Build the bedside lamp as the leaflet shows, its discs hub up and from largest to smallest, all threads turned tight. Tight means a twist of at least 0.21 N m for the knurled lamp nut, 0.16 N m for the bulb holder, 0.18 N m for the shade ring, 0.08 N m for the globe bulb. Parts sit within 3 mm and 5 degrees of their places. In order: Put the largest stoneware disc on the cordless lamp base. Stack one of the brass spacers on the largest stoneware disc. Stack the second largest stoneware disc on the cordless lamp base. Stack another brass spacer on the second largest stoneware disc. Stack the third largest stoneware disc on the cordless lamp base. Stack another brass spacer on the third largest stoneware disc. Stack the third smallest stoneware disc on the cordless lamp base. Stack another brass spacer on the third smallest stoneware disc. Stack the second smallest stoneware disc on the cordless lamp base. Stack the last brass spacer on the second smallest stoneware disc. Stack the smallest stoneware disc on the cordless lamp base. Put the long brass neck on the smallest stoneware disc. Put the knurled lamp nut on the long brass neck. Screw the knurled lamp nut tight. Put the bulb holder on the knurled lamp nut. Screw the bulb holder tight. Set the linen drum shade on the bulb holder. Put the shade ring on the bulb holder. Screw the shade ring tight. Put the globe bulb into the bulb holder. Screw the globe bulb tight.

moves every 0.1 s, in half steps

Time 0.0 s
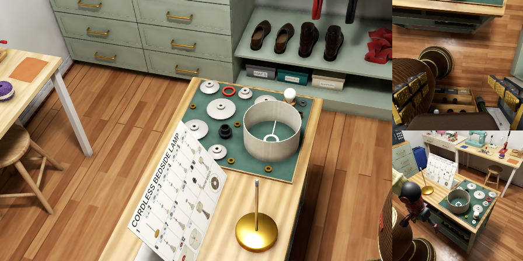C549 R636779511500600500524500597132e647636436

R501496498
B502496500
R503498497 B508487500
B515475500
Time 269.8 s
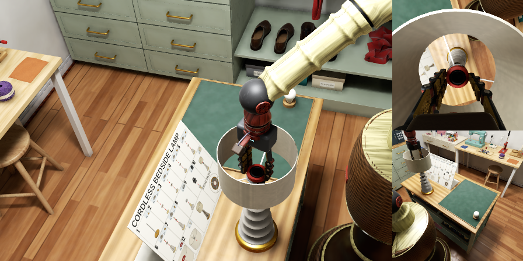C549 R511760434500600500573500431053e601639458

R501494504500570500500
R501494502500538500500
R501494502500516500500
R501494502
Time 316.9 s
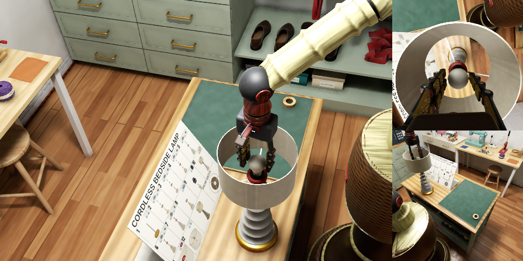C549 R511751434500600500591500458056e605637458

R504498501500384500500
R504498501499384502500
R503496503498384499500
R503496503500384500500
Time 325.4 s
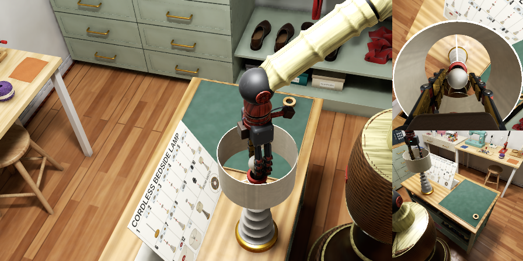C549 R512752434500600500464500593056e604637458

R501496502500384500500
R503498503500384500500
R504498501499384502500
R504496501499384502500
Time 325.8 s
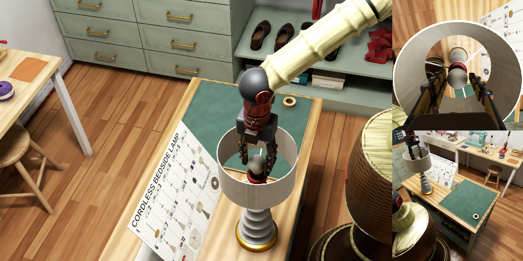C549 R511752434500600500407500536056e604637458

R504496501500384500500
R501496502500386500500
R501498502498386499500
R501496502498384501500
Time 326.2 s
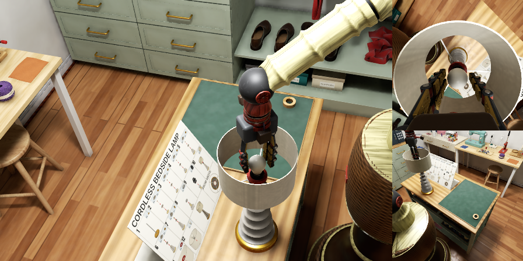C549 R511752434500600500410500456056e604637458

R504496501499384502500
R506496502499384502500
R506496502500388500488
R501496502500408500500
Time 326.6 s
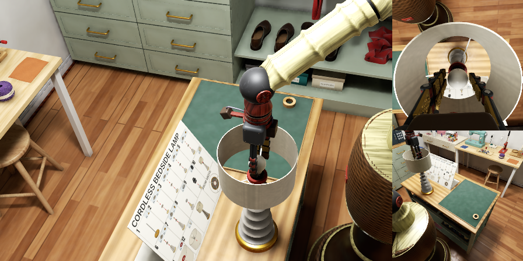C549 R512751434500600500471500404056e605637458

R501498502500432500500
R502498501500464500500
R504496501
R504496501499498502500
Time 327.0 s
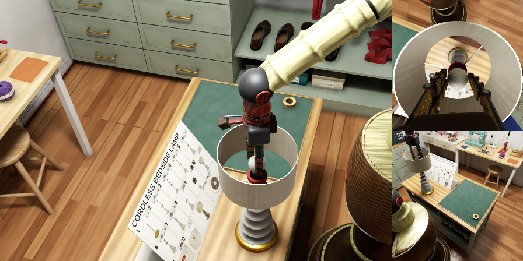C549 R511752434500600500502500400047e604637458

hold
R503496503498500499500
hold
hold
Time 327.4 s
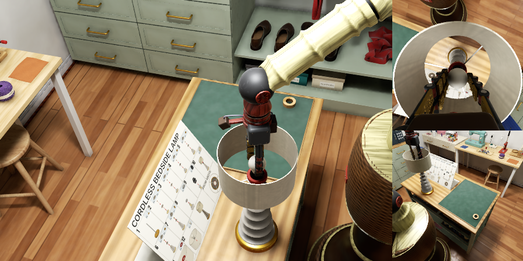C549 R511752434500600500503500400046e604637458

R503496503500528500500
R503496503500558500500
R503496503500588500500
R503496503500604500500
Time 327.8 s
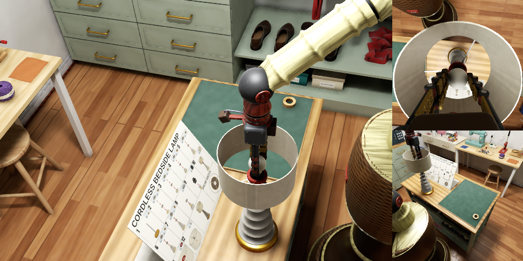C549 R511752434500600500467500406046e604637458

R504496501500614500500
R504496501500616500500
R504496501500616500500
R504496501501616498500
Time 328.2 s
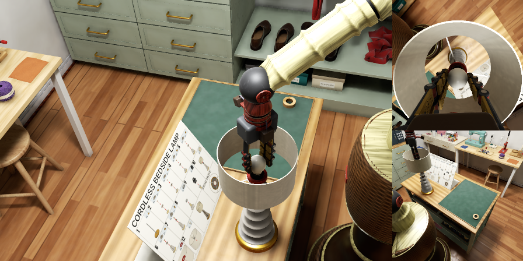C549 R511752434500600500413500450046e605637458

R504496501501616498500
R504496501501616498500
R504496501500614500500
R502496501500614500500
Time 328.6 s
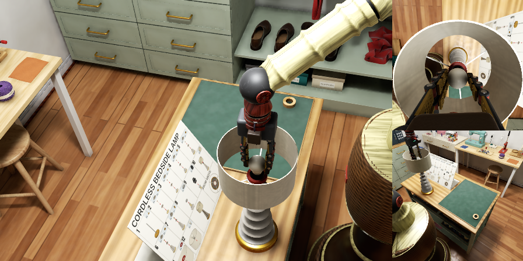C549 R512752434500600500408500540046e605637458

R502496501501616498500
R502496501501616498500
R502496501500616500500
R501496502500616500500
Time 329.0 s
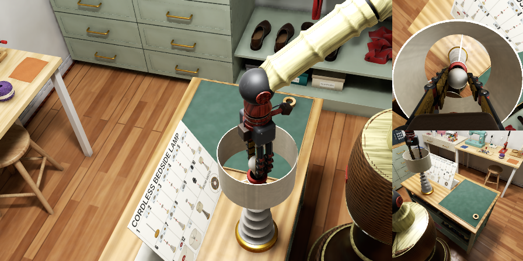C549 R512752434500600500467500594046e604637458

R501496502500616500500
R501496502500616500500
R501496502500616500500
R501496502500616500500
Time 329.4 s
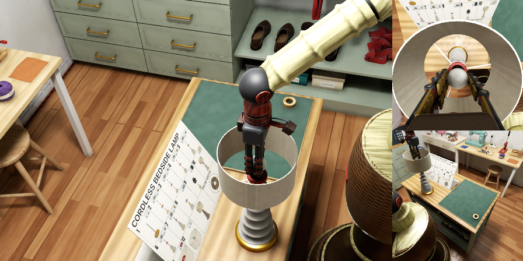C549 R512752434500600500547500588046e604637458

R501496502502616501500
R501496502502616501500
R501496502502614501500
R501496502500614500500
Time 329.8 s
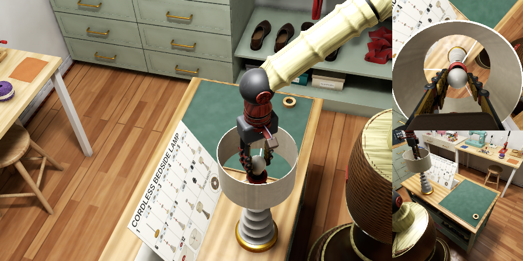C549 R512752434500600500597500525046e604637458

R503496503500616500500
R503496503501616498500
R503496503501616498500
R503496503501612498510
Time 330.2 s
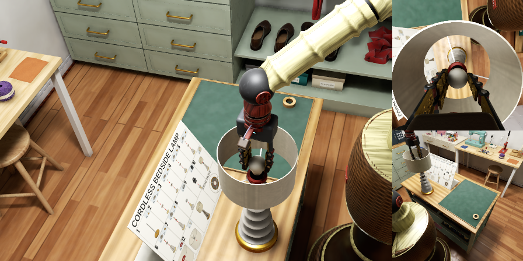C549 R511752434500600500584500446046e604637458

R503496503500592500500
R503496503500568500500
R503496503500538500500
hold
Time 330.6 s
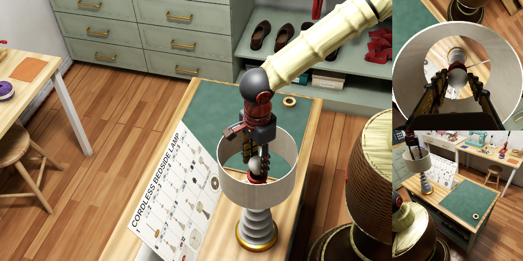C549 R511752434500600500546500411050e604637458

hold
hold
hold
hold
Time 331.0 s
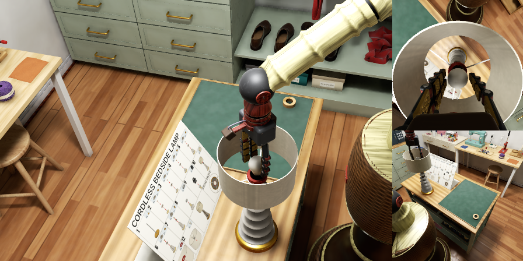C549 R511752434500600500546500411056e604637458

R503496503500472500500
R503496503500440500500
R504496501500410500500
R504498501500392500500
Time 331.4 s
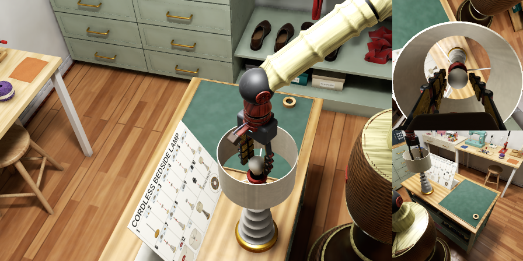C549 R512752434500600500575500434056e604637458

R504498501499382502500
R504496501498380501500
R504496501498380499500
R501496502500380500500
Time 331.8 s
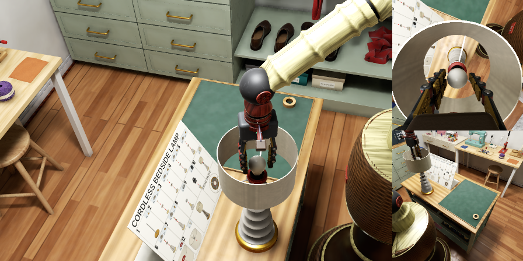C549 R512752434500600500600500502056e604637458

R501498502500380500500
R501496502499380502500
R504496501499380502500
R506496502500384500488
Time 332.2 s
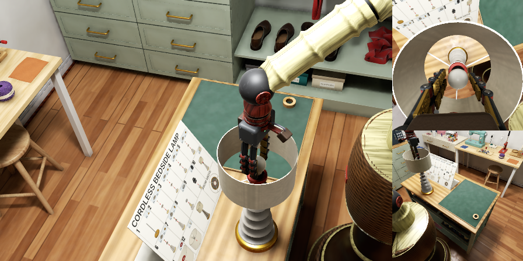C549 R511752434500600500555500583056e604637458

R504496501500404500500
R501498502500430500500
R501498502500462500500
hold
